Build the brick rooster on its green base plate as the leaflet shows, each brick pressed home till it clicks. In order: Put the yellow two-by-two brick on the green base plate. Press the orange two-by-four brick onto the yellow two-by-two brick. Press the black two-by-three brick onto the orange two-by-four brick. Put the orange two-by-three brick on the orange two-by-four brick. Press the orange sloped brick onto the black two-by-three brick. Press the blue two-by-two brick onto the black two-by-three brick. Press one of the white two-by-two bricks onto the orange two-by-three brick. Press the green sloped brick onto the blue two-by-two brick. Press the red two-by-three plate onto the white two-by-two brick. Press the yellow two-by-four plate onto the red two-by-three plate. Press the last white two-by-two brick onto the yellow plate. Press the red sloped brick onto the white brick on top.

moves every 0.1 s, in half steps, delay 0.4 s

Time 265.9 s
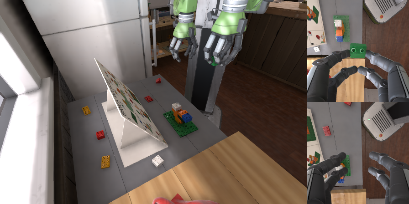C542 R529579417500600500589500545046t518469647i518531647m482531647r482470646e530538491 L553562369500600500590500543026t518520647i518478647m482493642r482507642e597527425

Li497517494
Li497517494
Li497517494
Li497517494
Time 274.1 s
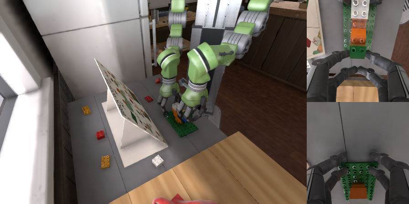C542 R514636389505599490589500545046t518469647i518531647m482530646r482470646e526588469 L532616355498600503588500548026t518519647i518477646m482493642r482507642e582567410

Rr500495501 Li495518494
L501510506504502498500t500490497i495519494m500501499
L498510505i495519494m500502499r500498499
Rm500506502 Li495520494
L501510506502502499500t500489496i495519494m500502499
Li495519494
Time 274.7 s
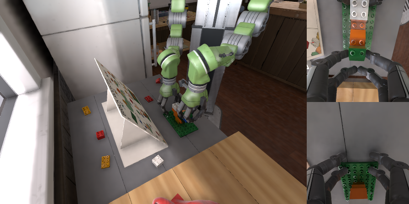C542 R514636389505599490589500545046t518469647i518531647m482530646r482470646e526588469 L532617355498600504588500548026t519519646i518477646m482493642r482507642e583567411

Li495519494
Rr500495502 Lt500490497i497518495
L500508504t500496499i498508498m500501500r500499500
Rm500507502 L500504504t500501500i500500501m500499500r500501500
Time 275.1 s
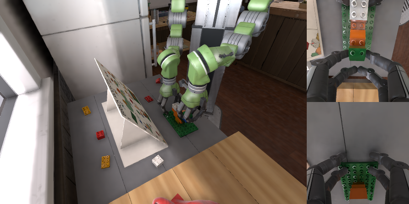C542 R514636389505599490589500545046t518469647i518531647m482530646r482470647e526588469 L532617355498600505588499547027t518520647i518477646m482493642r482507642e582567410

R500512504 L502502504t500501500i500499500
R500510504r500494501 L501502502t500502500i500499500m500498500r500502500
R500506504 L500498500t500502500i500499499m500497500r500503500
R499502503 Lt500504500i500497500m500496501r500504501
R499494503r500493501 L501490502t500509500i500490500m500484503r500516503
R502484504 L501482502i500492500m500482503r500518503
R502468504m500503500 L501470502i500495500m500484503r500516503
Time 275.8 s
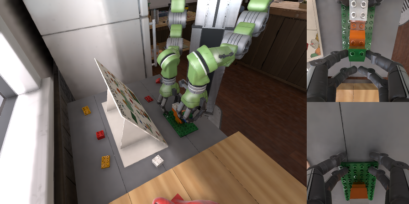C542 R514636389505599490589500545046t518469647i518531647m482531647r482470647e526588469 L532617355499600505588499547031t518522647i518475646m482491642r482509642e582567410

R501452502m500497499r500501500 L501462502i500501500m500490502r500510502
R501448502m500495499r500504499 L502470504
R503458501m500495499r500505499
R501474502
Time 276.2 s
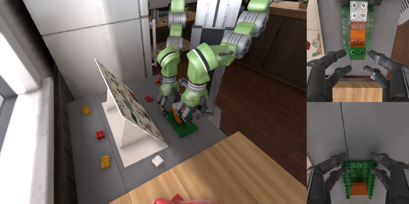C542 R514631389504599491589500545046t518469647i518531647m482536648r482464648e526586469 L532612355499600505588499547048t518530647i518467646m482473646r482527646e582565410

Lm500499500r500501500
hold
L503498501
hold
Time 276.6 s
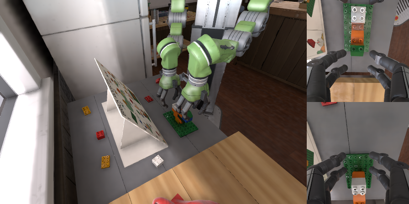C542 R514623389504599491589500545046t518469647i518531647m482531647r482468647e525583467 L532610355499600505588499547046t518531647i518469646m482470646r482530646e582563410

Rt500497501i500503501m500503501r500497501
Rt500485503i500515503m500515503r500485503
Rt500473503i500530502m500530502r500470502
Rt500464499i500537499m500537499r500463499
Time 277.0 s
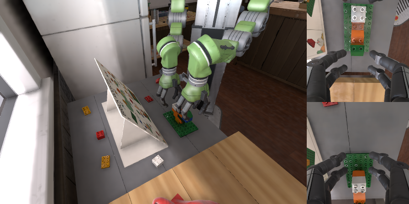C542 R514623389504600491589500545046t518469647i518531647m482531647r482469647e525583467 L532610355499600505588499547046t518531647i518469646m482469646r482530646e582563410

Ri500529497m500529497r500471497
Rt500484497
Rt500492498m500506498
hold
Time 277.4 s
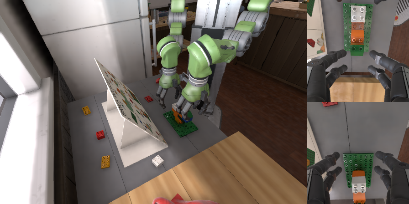C542 R514623389504600491589500545099t518443650i518557650m482558650r482442650e525583467 L532610355499600505588499547046t518531647i518469646m482469646r482530646e582563410

Rt500499500
Rt500503500i500499500m500499500r500501500 L501498502
R496500504t500509500i500494500m500494500r500506500 L501492502
R489502510500498500500t500512500i500488500m500488500r500511500 L501484502
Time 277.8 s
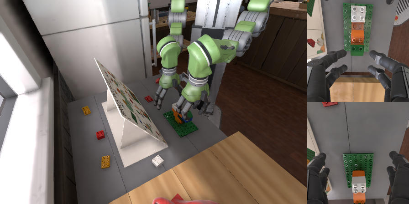C542 R514623389504600491589500545126t518425647i518573647m482573647r482426647e525583467 L532610355499600505588499547046t518531647i518469646m482469646r482530646e582563410

R482502518501496502500t500511500i500489500m500489500r500510500 L509476500
R474504524503496501500t500509499i500490499m500490499r500510499 L517474498
R469506527504496503500i500490499m500489499r500510499 L529480494497500499500
R466508531504496503500t500505500i500489500m500489500r500510500 L540492491
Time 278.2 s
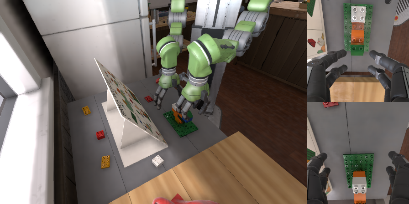C542 R512624390504600491589500545118t518433647i518567647m482567647r482433647e525583468 L532608355499600505588499547046t518531647i518469646m482469646r482530646e582562410

R464508531504494503500t500505500i500488500m500488500r500511500 L548502489
R464508531504494503500t500507500i500487496m500487495r500512498 L548502489
R463506530504494503500t500508500i500488492m500488492r500511495 L546502490497500499500
R463506530504494503500t500509500i500488486m500488486r500512489 L546504490
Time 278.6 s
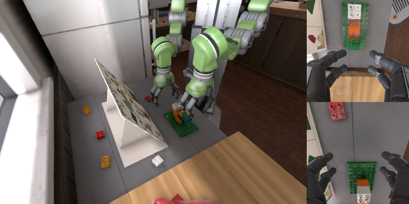C542 R506625395503600493588500548095t518443646i518553646m482553646r482445647e524583471 L537605354499600504588499547046t518531647i518469646m482469646r482530646e585562410

R464508531504494503500t500509498i500489488m500489488r500513486 L547504487
R464508531504496503500t500509494i500496493m500496493r500511489 L547502487
R464508531504496503500t500509491i500496497m500496497r500503494 L548502489497500499500
R463508530504494503500t500511487r500502498 L546502490
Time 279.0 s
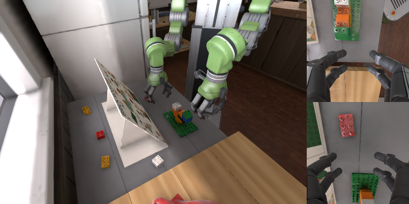C542 R498627402502600496585500552069t518452646i518537639m482537639r482460642e523583474 L547606351499600502589500547046t518531647i518469646m482469646r482530646e590564411

R469506527t500511493i500496498m500496498r500502498 L546502490
R477506521501498502500t500497501i500499499m500499499r500501499 L546502488
R485504514501498502500t500497500r500501500 L542506490497500499500
R491504509t500500496r500500501 L534506492
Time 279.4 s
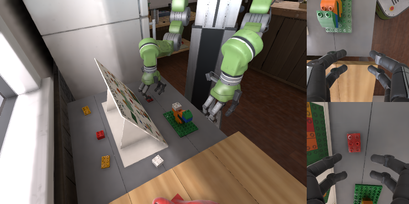C542 R489629408501600499583500556050t518465637i518530631m482530631r482470631e522583477 L558606348499600501589500546046t518531647i518469646m482469646r482530646e595565411

R496502506501498502500t500505494 L527506495
Rt500505498i500493498m500493498r500507498 L519502497
Rt500499501i500500501m500500501r500499500 L511500499
R500498500t500501500i500501501m500501501r500499500
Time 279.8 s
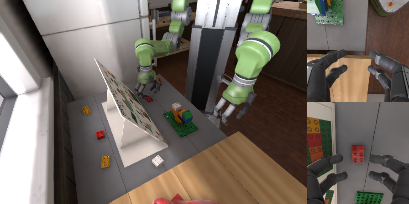C542 R485630412500600499582500557046t518467633i518529630m482529630r482471631e522584478 L567608346500600500589500546046t518531647i518469646m482469646r482530646e600567412

Rt500501499
hold
hold
R503510505
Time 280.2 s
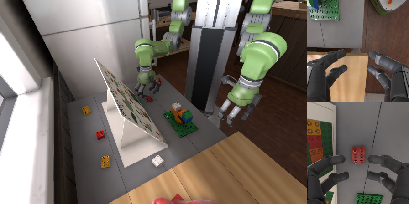C542 R485630412500600500582500557043t518469632i518527631m482527630r482472630e522584478 L569608345500600500589500547046t518531647i518469646m482469646r482530646e601567412

R506528508
R506540508
R504542504500502500500
R501536502
R501528502500500500500
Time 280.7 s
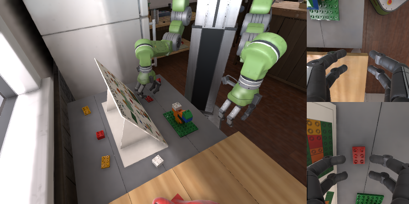C542 R486633412500600500582500557042t518471631i518529631m482529631r482471630e522585479 L569608345500600500589500547046t518531647i518469646m482469646r482530646e601567412

R501516502
hold
hold
Rt500502500i500499500m500499500r500501500
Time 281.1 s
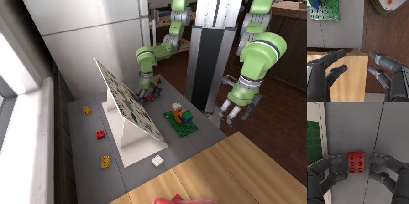C542 R486640413500600500582500557042t518471631i518529631m482529631r482471630e523588480 L569608345500600500589500547046t518531647i518469646m482469646r482530646e601567412

Rt500506500i500494500m500494500r500506500
Rt500508500i500489500m500489500r500511500
Rt500502500i500498500m500498500r500502500
Rt500501499i500498499m500498499r500502499
Rt500502499i500496498m500496498r500504498
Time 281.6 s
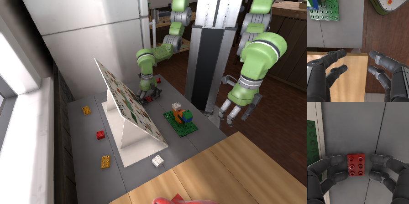C542 R486641413500600500582500557039t518473630i518528630m482528630r482473630e523588480 L569608345500600500589500546046t518531647i518469646m482469646r482530646e601567412

Rt500504499i500494498m500494498r500506498
R502498504
R502492504t500505499i500494498m500493498r500507498
R501484502m500494498
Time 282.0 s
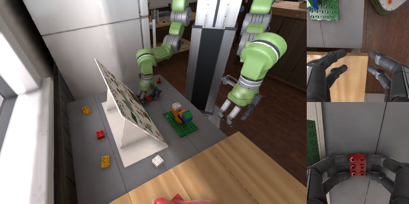C542 R486642413500600500582500557029t518478629i518522629m482522629r482478629e523588480 L569608345500600500589500547046t518531647i518469646m482469646r482530646e601567412

R501478502t500503499i500497499m500496499r500504499
R501482502i500496498r500505498
Rt500503498i500495498m500495498
Rm500494498r500506498
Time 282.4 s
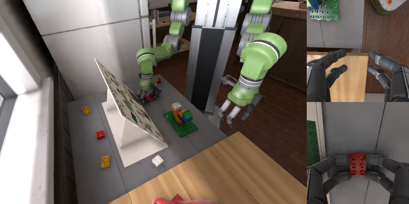C542 R486640413500600500582500557026t518479630i518521629m482521629r482479629e523588480 L569608345500600500589500547046t518531647i518469646m482469646r482530646e601567412

hold
Rt500504498i500494498r500506497
R500490500t500506498i500491497m500491496r500509496
R502478499t500506497i500490496m500490495r500510495
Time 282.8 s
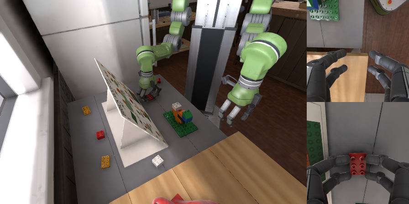C542 R486638413500600500582500557026t518479630i518521629m482521629r482479629e523587480 L569608345500600500589500547046t518531647i518469646m482469646r482530646e601567412

R516468487500502500500t500507497m500489495
R533460468500504500500t500507496i500489495r500511495
R548454449500506500500t500508496i500488494m500488494r500512494
R559452439500506500500i500487494m500487494r500513494
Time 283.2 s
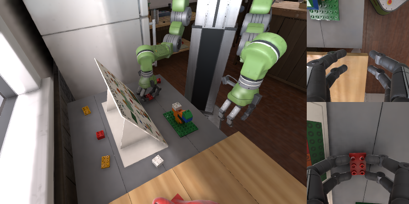C542 R486636413500600500582500557026t518479630i518521629m482521630r482479630e523586480 L569608345500600500589500546046t518531647i518469646m482469646r482530646e601567412

R563450434498508501500t500509495m500486493r500514493
R565450433497508499500i500486493m500485493
R565450433499508498500t500510494i500485492m500485492r500515492
R565448433499508498500i500484492m500484492r500516492
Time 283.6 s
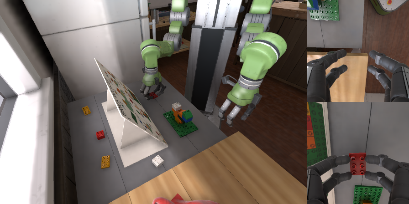C542 R496627403500600500584500554026t518479630i518521629m482521630r482479629e522582473 L569608345500600500589500547046t518531647i518469646m482469646r482530646e601567412

R560456441497508499500t500511494m500483491r500517491
R551470450497506499500i500483491m500482491
R536486461497504499500t500512493i500482490m500481490r500518490
R527498473499504498500
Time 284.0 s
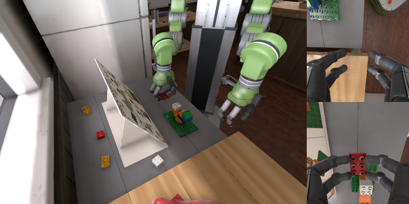C542 R511615386500600499588501547026t518479630i518521629m482521630r482479629e524576460 L569608345500600500589500547046t518531647i518469646m482469646r482530646e601567412

R516502487t500513492i500480489m500480489r500520489
R505500497
Rt500514492i500479488m500479488r500521488
Rm500478487r500522487
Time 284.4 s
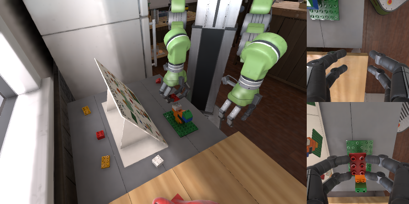C542 R518613378500600499589501545026t518479630i518521629m482521630r482479629e526574452 L569608345500600500589500546046t518531647i518469646m482469646r482530646e601567412

R499500503498500501500
hold
R501502502
R504512503
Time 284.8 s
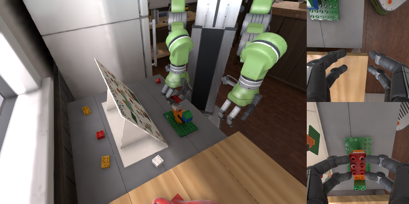C542 R519613378500600499590500544026t518479630i518521629m482521629r482480629e526574452 L569608345500600500589500547046t518531647i518469646m482469646r482530646e601567412

R505522502
R503524501
R501518502
R499514503
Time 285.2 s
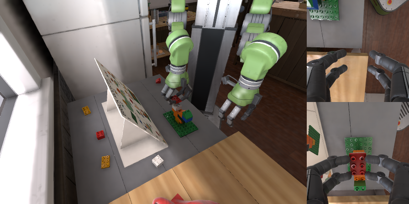C542 R519614378500600498590501544026t518479630i518521629m482521629r482480629e527575452 L569608345500600500589500547046t518531647i518469646m482469646r482530646e601567412

R499510503
R501504502
hold
hold
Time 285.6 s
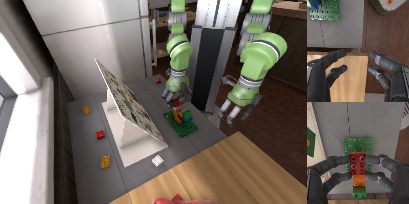C542 R520619378500600498590501544026t518479630i518521629m482521629r482480629e527577453 L569608345500600500589500547046t518531647i518469646m482469646r482530646e601567412

R501506502
R501510502501500502500
R502514504
R502516504
hold
Rt500515491i500478488m500478488
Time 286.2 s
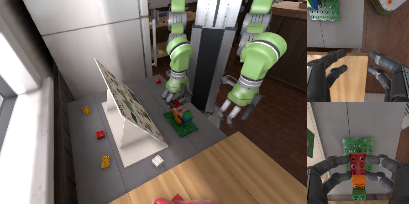C542 R520619378500600498590501544026t518479630i518521629m482521629r482480629e527578453 L569608345500600500589500546046t518531647i518469646m482469646r482530646e601567412

hold
hold
R502506504t500508496i500488495m500488495r500512495
R501504502t501500500i500499500m500499500r500501500
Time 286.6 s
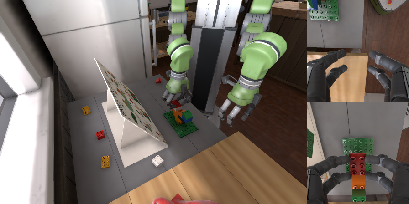C542 R520620378499600498590502544026t518479630i518521629m482521629r482479629e527578453 L569608345500600500589500546046t518531647i518469646m482469646r482530646e601567412

R501502502t500499500i500501500m500501500r500499500
R501500502t500498500i500502500m500502500r500498500
Rt500497500i500503500m500503500r500497500
R501496502t500496500i500503500m500503500r500497500
R499486503t500494501i500506501m500506501r500494501
R498478505500502500500t500498501i500502501m500502501r500498501
R493470517502510499500t500494500i500507501m500507501r500493501
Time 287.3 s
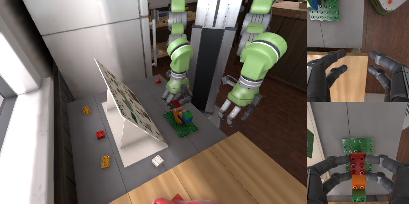C542 R520620377499600498590502544028t518478630i518522629m482522629r482478629e527578453 L569608345500600500589500547046t518531647i518469646m482469646r482530646e601567412

R484468535504520498500t500492505i500511508m500511508r500489508e492480515
R466480562502536499500t500488511i500516515m500516515r500484515
R449496586500550500500t500483515i500514514m500514514r500486514
R436510600502554499500t500482511i500517509m500517509r500482509
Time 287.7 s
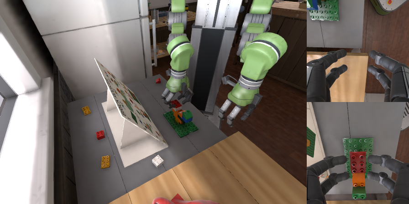C542 R519616379499600499591501542038t518472631i518527630m482527630r482473630e527576453 L569608345500600500589500547046t518531647i518469646m482469646r482530646e601567412

R429516603502554499500t500486505i500512503r500488503
R424522601502550499500m500508501
R418524600503544501500
R414524595503538501500
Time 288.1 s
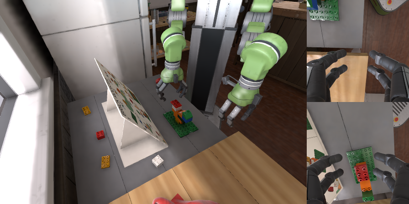C542 R511614392500600499599500515071t518456644i518544645m482544645r482456645e525578467 L569608345500600500589500546046t518531647i518469646m482469646r482530646e601567412

R410524593501532502500
R406524588501526502500
R404522585503524501500
R399520580501520502500
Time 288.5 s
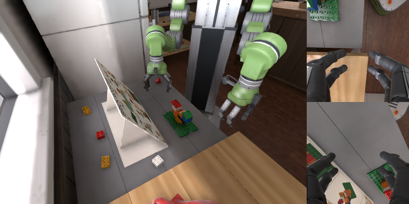C542 R494618414501600499598499480092t518446647i518553646m482554647r482447647e524582481 L569608345500600500589500546046t518531647i518469646m482469646r482530646e601567412

R395516576500514504500
R391510569498508505500
R385506560497504508500
R379498545495500512500
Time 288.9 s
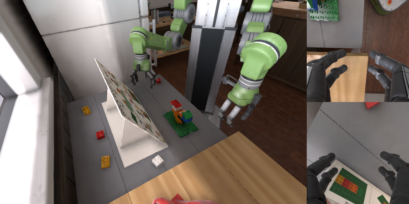C542 R474623432501600499592499461092t518446647i518554646m482554647r482446647e523585486 L569608345500600500589500546046t518531647i518469646m482469646r482530646e601567412

R377490527492496515500
R377484497490498516500
R380482471490502516500
R386484448488512515500
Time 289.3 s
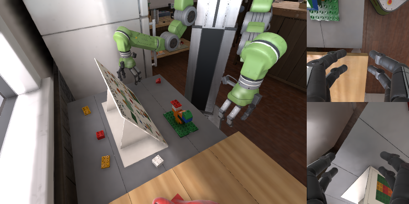C542 R450625446498600497590501456092t518446647i518554646m482554647r482446647e513585485 L569608345500600500589500546046t518531647i518469646m482469646r482530646e601567412

R395488430485520514500
R404492416482528514500
R409496409481532512500
R414502405479536511500
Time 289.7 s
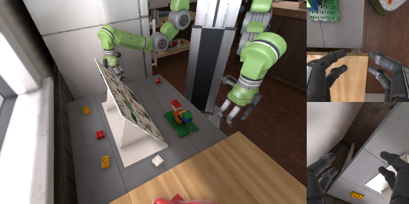C542 R424623443488599490589506455092t518446647i518554646m482554647r482446647e496583479 L569608345500600500589500546046t518531647i518469646m482469646r482530646e601567412

R420506404479536511500
R434510414482528509500
R450512429486522507500
R467512447488514504500
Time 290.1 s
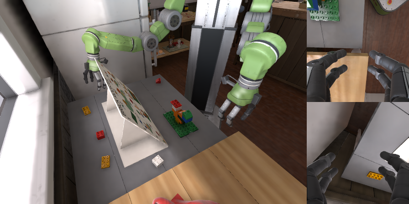C542 R403622425478596482577506437092t518446647i518554646m482554647r482446647e482576469 L568608345500600500589500546046t518531647i518469646m482469646r482530646e601567412

R480510465
R492506484496502502500
R499500494
Re501480497
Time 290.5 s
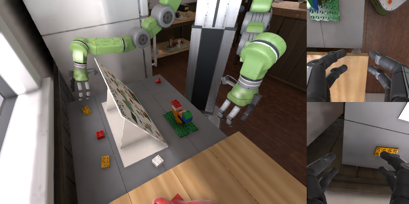C542 R388626407470593477562501422092t518446647i518554646m482554647r482446647e474567461 L568608345500600500589500546046t518531647i518469646m482469646r482530646e601567412

hold
hold
hold
hold
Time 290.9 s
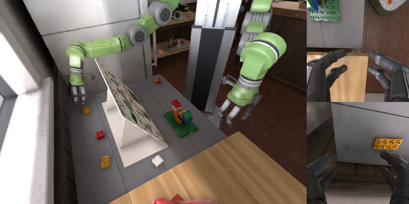C542 R387627405470592476562500421092t518446647i518554646m482554647r482446647e472564459 L568608345500600500589500546046t518531647i518469646m482469646r482530646e601567412

hold
R504496503
R504494503
hold
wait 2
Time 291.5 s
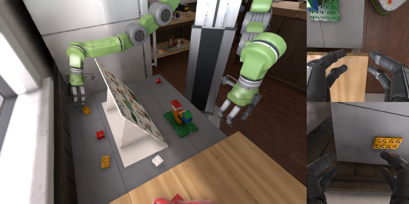C542 R387627405470592476562500421092t518446647i518554646m482554647r482446647e472564460 L568608345500600500589500546046t518531647i518469646m482469646r482530646e601567412

R505516502
R507532501
R507532501
R504522500
R505516502
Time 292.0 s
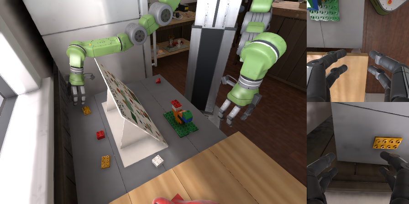C542 R387627405469592476562500421092t518446647i518554646m482554647r482446647e473564460 L568608345500600500589500546046t518531647i518469646m482469646r482530646e601567412

R505508506
R509506518502500499500
R512506532504500496500i500500501
R514506549506500495500
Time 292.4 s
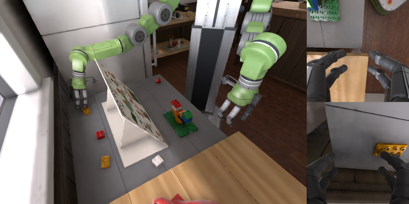C542 R387634405470592476562500421092t518446647i518554646m482554647r482446647e472565459 L568608345500600500589500546046t518531647i518469646m482469646r482530646e601567412

R515506560508500494500
R516506563508500494500i500496501
R516506566510500493500i500495501
R517506565509500491500i500494501
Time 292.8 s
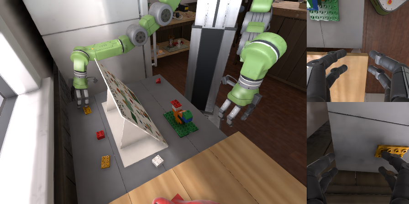C542 R389634409472593477562499421095t518446647i518557646m482554647r482446647e474568463 L569608345500600500589500547046t518531647i518469646m482469646r482530646e601567412

R516506563507500492500i500493501
R515506555508500494500i500492501
R512504546509500495500
R507496528i500493501
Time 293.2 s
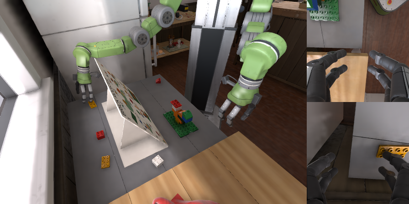C542 R391634422477595481561499421096t518446647i518558646m482554647r482446647e476571468 L569608345500600500589500547046t518531647i518469646m482469646r482530646e601567412

R504488512504498500500i500493501
R504478498504490500500i500496501
R510474493505478502500t500502500i500497500m500497500r500503500
R515478486511460504500t500508500i500494499m500491500r500509500
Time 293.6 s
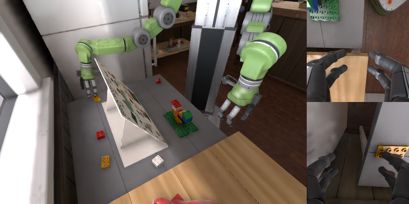C542 R394634432481597485561499421091t518446647i518553647m482554647r482446647e477573472 L569608345500600500589500547046t518531647i518469646m482469646r482530646e601567412

R521486480514442502500t500512497i500490492m500488496r500512496
R523490475516430501500t500511496i500489489m500488493r500512493
R529498469518424500500t500507495i500488485m500487487r500513487
R535496467519420497500t500506494i500490490m500488488r500512488
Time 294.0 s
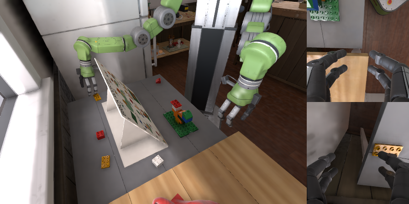C542 R395631432482597486570502429086t518447647i518549647m482553647r482448647e477572471 L568608345500600500589500546046t518531647i518469646m482469646r482530646e601567412

R538492465517420494500t500508490i500496494m500496493r500504493
R534492474514422493500t500510490i500497498m500497496r500503496
R526494485512424494500t500508495m500499499r500501499
R521496492511432495500t500506503i500489496m500488495r500512495
